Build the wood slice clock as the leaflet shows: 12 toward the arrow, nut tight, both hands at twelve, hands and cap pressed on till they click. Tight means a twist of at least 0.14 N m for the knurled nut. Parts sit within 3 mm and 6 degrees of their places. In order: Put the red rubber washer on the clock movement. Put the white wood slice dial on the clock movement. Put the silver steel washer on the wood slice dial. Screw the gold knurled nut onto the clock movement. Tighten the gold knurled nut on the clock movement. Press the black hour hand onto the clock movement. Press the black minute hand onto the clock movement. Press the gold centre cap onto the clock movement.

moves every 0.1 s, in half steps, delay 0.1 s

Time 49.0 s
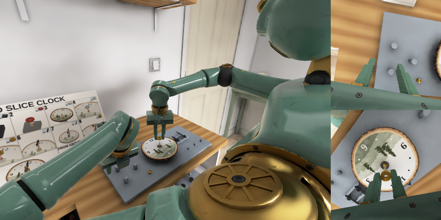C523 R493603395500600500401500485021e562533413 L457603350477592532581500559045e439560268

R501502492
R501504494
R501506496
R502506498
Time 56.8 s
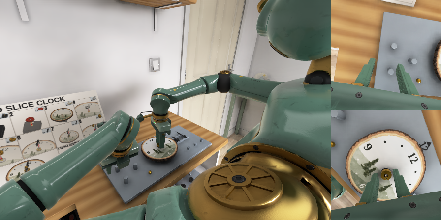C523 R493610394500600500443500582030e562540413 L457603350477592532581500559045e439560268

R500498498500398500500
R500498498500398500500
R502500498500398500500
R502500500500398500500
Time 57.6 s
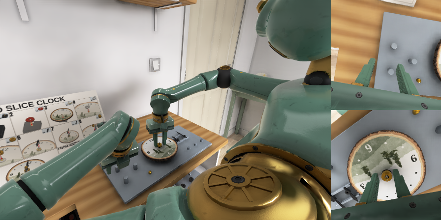C523 R493610394500600500418500443030e560534412 L457603350477592532581500559045e439560268

R502498498500454500470
R500498500500478500500
R500500500500498500500
R500500500500520500500
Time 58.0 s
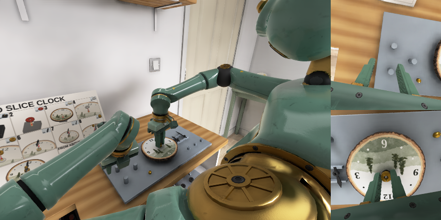C523 R493610394500600500439500421019e560534412 L457603350477592532581500559045e439560268

R500500498500542500500
R500500500500570500500
R502500500500594500500
R502500500500604500500
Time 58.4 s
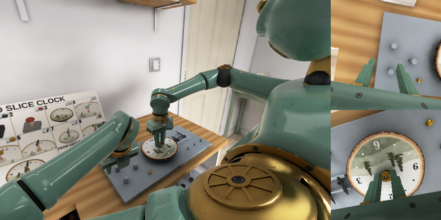C523 R493610393500600500412500452019e560535412 L457603350477592532581500559045e439560268

R502500500500608500500e505518505
R502500500500608500500
R504500501500608500500
R504500501500606500500
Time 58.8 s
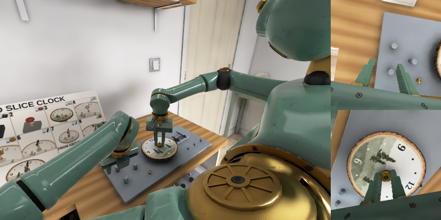C523 R493610393500600500405500532019e561538413 L457603350477592532581500559045e439560268

R504500501500606498500
R504500501500608498500
R504500501500608498500
R506500499500608500500
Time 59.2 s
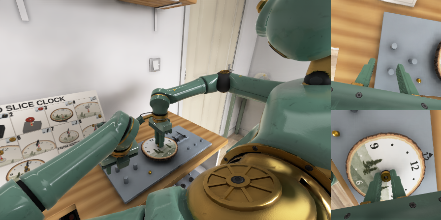C523 R493610393500600500459500591019e562541413 L457604350477592532581500559045e439560268

R506502499500608500500
R506502499498606498500
R506502499498606498500e502526500
R505502497498608498500
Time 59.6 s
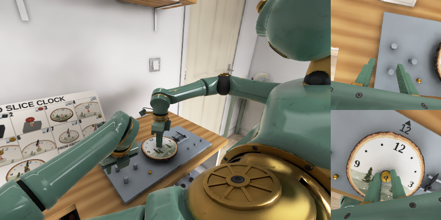C523 R493610394499600500539500592019e563545414 L457603350477592532581500559045e439560268

R505502497498608498500
R505502497498608500500
R505502497498606500500
R505502497498606498500
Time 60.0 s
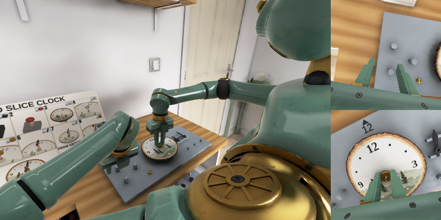C523 R493610394499600500594501534019e563550414 L457603350477592532581500559045e439560268

R503502496498608498500
R503500496498608500500
R503500496500606500500
R503500496500608500500e499530492
